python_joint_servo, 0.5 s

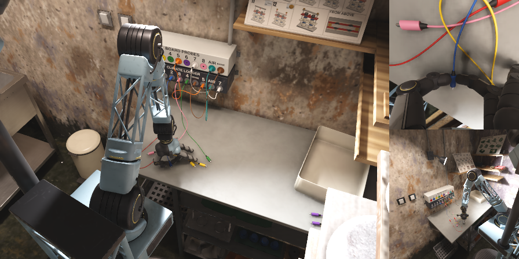R joints -19 40 0 132 -11 6 67, 503 140 2, 3 -2 -100, 79 -62 3, 6, tips 0 -18 156, 30 123 159, 0 12 159, -30 121 161. Torso joints 594. Base. Camera -249 -486 1239, 59 37 -72, 52 -85 -2
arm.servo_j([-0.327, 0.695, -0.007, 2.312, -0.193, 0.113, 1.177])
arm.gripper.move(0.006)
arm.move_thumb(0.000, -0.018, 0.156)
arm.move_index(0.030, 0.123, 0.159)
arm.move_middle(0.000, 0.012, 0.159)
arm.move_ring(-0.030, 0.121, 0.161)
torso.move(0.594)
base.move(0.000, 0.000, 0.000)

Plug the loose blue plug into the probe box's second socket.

arm.servo_j([-0.332, 0.698, -0.012, 2.312, -0.193, 0.109, 1.179])
arm.gripper.move(0.000)
arm.move_thumb(0.000, 0.000, 0.147)
arm.move_index(0.030, 0.109, 0.170)
arm.move_middle(0.000, -0.015, 0.139)
arm.move_ring(-0.030, 0.109, 0.170)
